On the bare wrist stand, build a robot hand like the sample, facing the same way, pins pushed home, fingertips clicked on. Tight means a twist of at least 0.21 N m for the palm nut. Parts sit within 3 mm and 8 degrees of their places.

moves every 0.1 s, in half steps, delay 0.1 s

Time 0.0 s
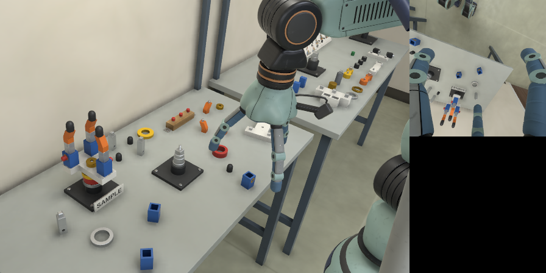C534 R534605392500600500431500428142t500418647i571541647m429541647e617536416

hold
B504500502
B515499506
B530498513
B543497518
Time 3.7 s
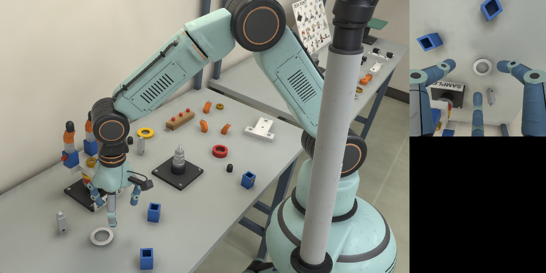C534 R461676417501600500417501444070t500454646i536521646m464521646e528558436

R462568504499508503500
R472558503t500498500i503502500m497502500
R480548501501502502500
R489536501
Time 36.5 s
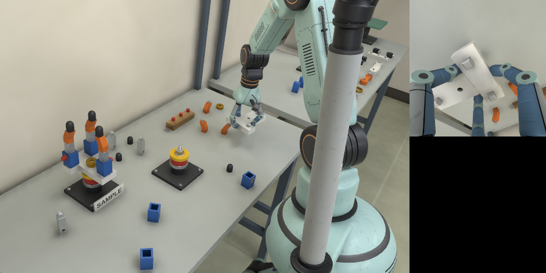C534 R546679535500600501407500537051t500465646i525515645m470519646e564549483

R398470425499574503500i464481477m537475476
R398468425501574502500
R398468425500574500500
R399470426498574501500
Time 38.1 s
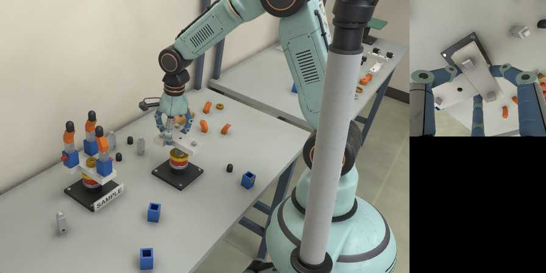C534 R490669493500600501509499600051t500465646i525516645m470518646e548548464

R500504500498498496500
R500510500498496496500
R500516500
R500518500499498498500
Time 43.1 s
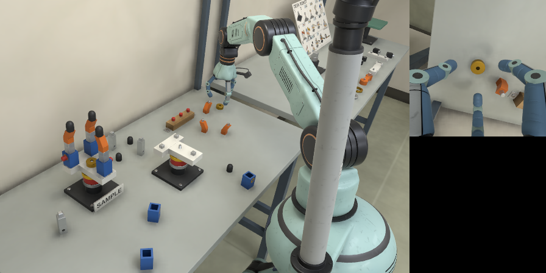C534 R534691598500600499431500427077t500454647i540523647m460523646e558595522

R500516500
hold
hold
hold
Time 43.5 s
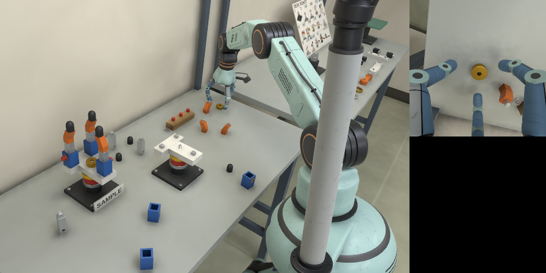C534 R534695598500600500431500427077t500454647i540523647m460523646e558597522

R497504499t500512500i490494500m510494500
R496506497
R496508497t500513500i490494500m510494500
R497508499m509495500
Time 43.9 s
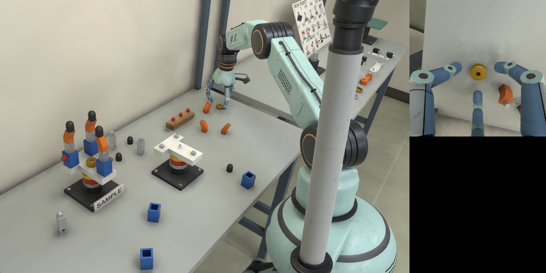C534 R534696598500600500431500427062t500462647i534520647m466520647e558597522

R499510498t500506500i495497500m504498500
R499508498i496497500m504498500
R500508500t500505499i495497499m504498499
R500508500t500511496i487493495m512493495
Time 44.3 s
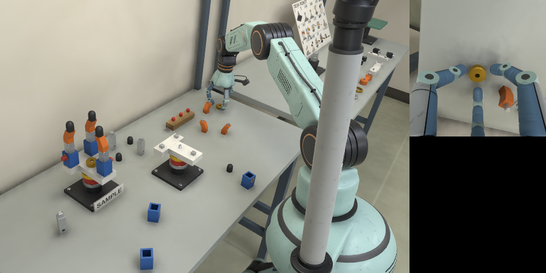C534 R533697598500600500431500427045t500471647i527515647m473516646e557598523

R500510500t500500499i499500500m501499500
R499508498t500497501i502501501
R500506500
R500502500
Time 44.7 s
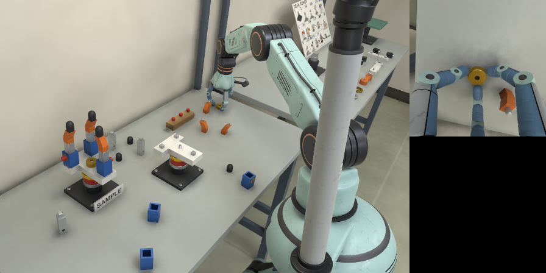C534 R533699598500600500431500427036t500474646i522513646m478513645e557599523

Rt500499500
hold
Rt500506500i496498500m504498500
Rt500505500
Rt500505500i496497500
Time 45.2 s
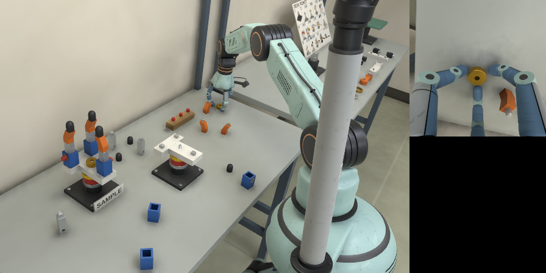C534 R533699598500600500431500427038t500474647i524514647m476514646e557599523

Rt500505500i496497500m504498500
Rt500505500i496497500m504498500
Rt500505500i495498500m504498500
Rt500504498i495497498m504497498
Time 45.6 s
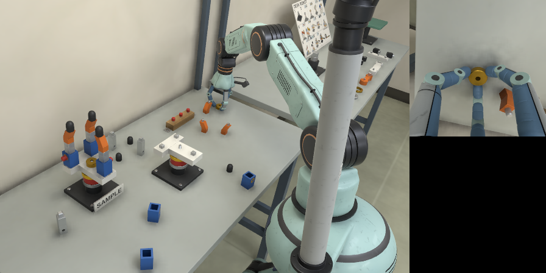C534 R533699598500600500431500427029t500478647i520511647m480512647e557599523

Rt500513494i484491491m515491492
Rt500521488i474485483m525485484
Rt500523487i472483481m528484481
Ri474484482m528485482
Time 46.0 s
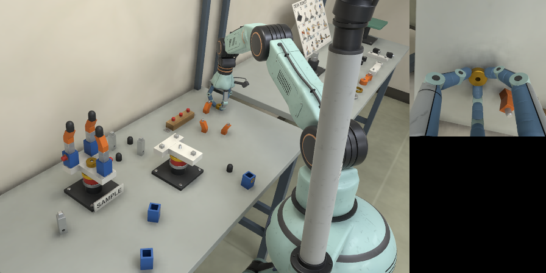C534 R533699598500600500431500427026t500480646i518511646m481510646e557599523

Ri474483482
Rt500521489
hold
hold
R500480500
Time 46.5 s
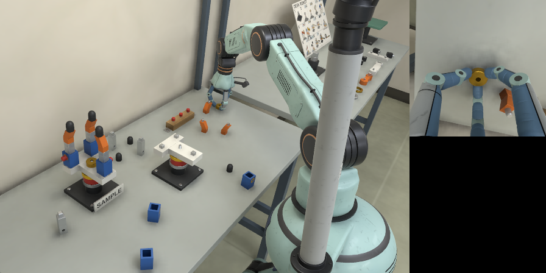C534 R533699598500600500431500427025t500481646i517511646m481511646e557599523

R499456498
R497434490500498500500
R492422475500494500500
R479430441500486500500
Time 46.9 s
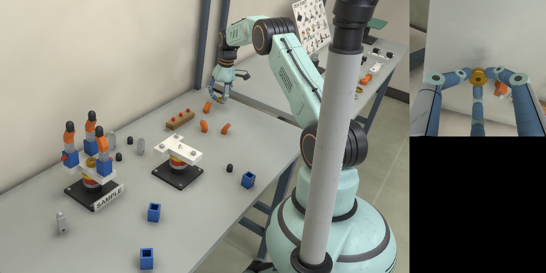C534 R533689596500600500432500427025t500481646i517511646m481511646e558594521

R467448407500474500500
R462466387498464501500
R460478379497460499500
R457482378497456499500
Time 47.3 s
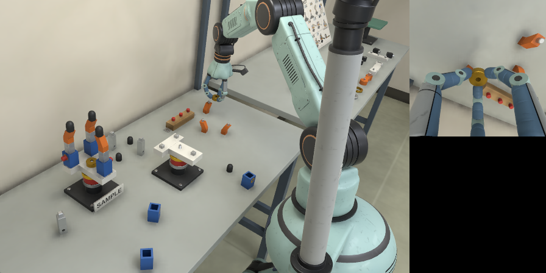C534 R527679579499600501446500416025t500481646i517511646m481511646e555574508

R458482380497456499500
R459482377498456501500
R459482377498458501500
R457482378497456499500
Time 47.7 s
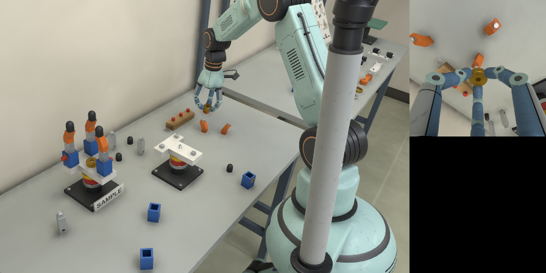C534 R518675552499600501476500403025t500481646i517511646m481511646e553560492

R458484380497456499500i475482482m528485482
R457484378497456499500
R458482380497458499500
R460482383498458501500
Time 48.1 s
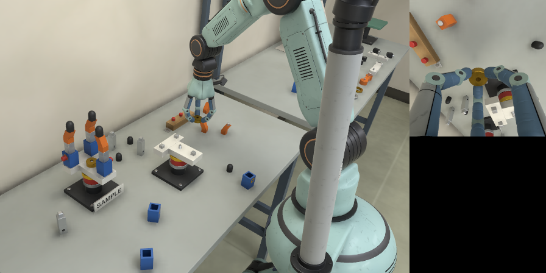C534 R510672526500600500508500400025t500481646i518510646m482511646e552551477

R462484391498462501500
R465486401497470499500
R469488415497478499500
R475492430498486501500
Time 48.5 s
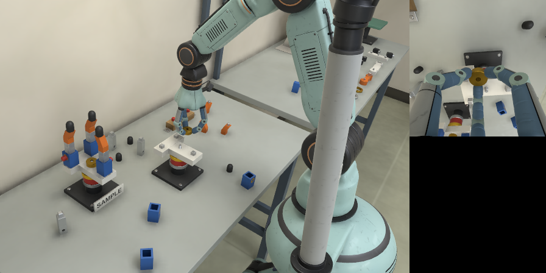C534 R501668499500600500537500407025t500481646i518510646m482511646e554546465

R480496445
R486506464498498501500
R493516481
R496514493
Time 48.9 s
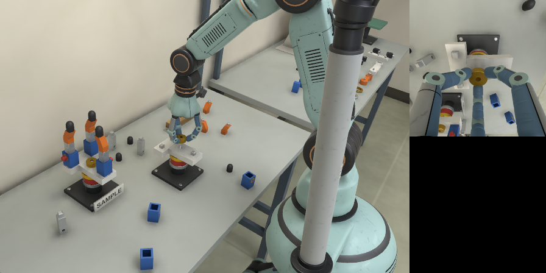C534 R498668489500600500542500409025t500481646i518510646m482511646e554544461

hold
hold
hold
R501502502
R501506502
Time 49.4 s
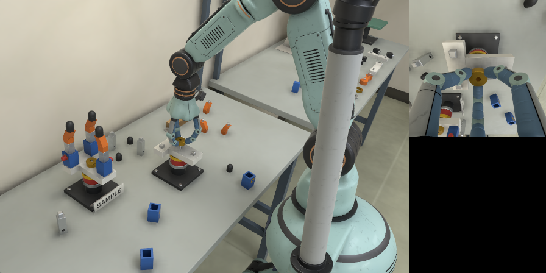C534 R497669488500600499542500409025t500481646i518510646m482511646e553545461

R500508500502500499500
R498508501
R500510500
R500510500
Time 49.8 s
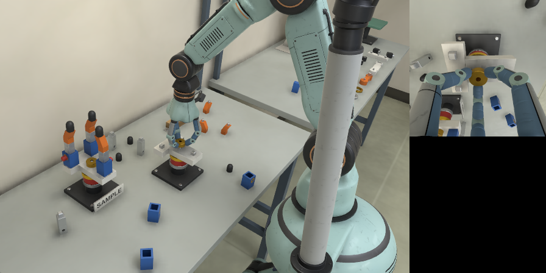C534 R497671489500600500542500409025t500481646i518510646m482511646e552546462

R500508500
hold
hold
R500500500500548500500
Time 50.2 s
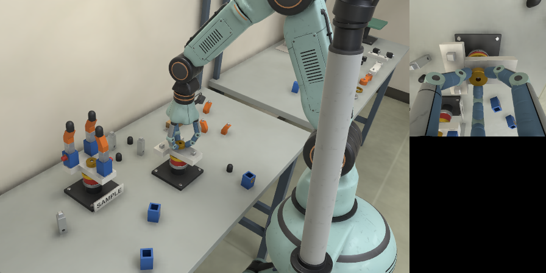C534 R497673488500600500542500409025t500481646i518510646m482511646e551546462

R500500500500598500500t500519491i475484484m526485484
R500500500501616502500i475485485m524485485
R500500500501616502500t500518491i476486485m524486485
R499500503500616500500m523486485
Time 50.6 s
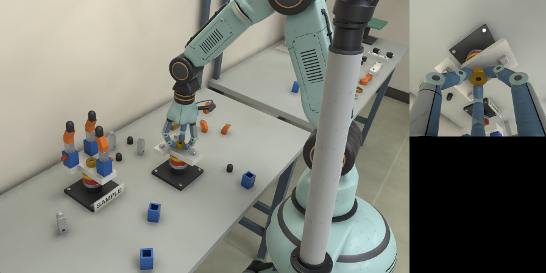C534 R497673488500600500475500403025t500480646i519510646m483511646e551546462

R499500503500618500500i476487485m523486486
R498500501500616500500
R498500501500618500500
R498500501501618502500i476487486m521486487
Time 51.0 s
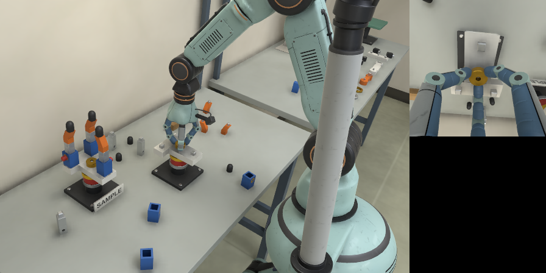C534 R498673488500600500414500449025t500480646i519510646m483511645e551546462

R498500501501618502500
R499500503501616502500
R499500503500616500500
R499500503500618500500
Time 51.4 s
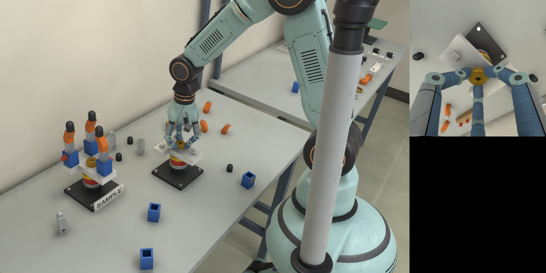C534 R498673488500600500410500544025t500480646i519509646m483511645e551546462

R499500503501618502500
R499500503501618502500
R499500503501616502500
R497500504500618500500
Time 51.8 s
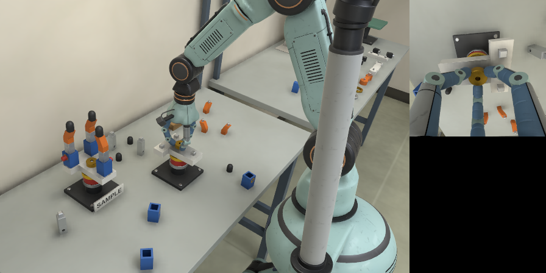C534 R498673488500600500477500597025t500479646i519509646m483510645e551546462

R499500503500616500500t500518491i476489486
R499500503501618502500
R499500503501618502500
R499500503500618500500
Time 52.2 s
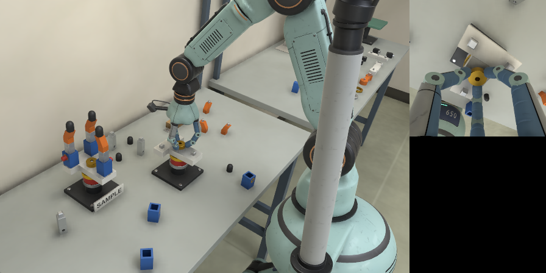C534 R497673488500600500561500580025t500479646i517510646m482510646e551546462

R499502503500618500500t500519491i478488487
R499500503500616500500
R499500503500610500500
R499500503502568499500
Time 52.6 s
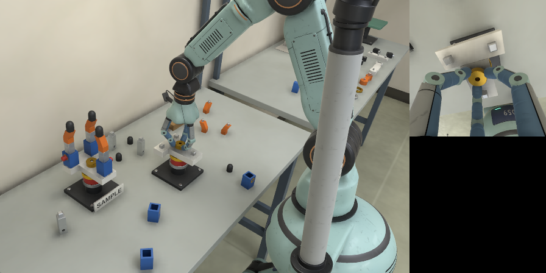C534 R497673488500600500600500504025t500480646i517510646m481510646e551546462

R501500502502524499500i479486487
hold
Rm524488486
Rt500514494i484489491m519491490
R499502503500496500500t500505498i494496497m507497497
R499502503500492500500t500499500i501501500m499500500
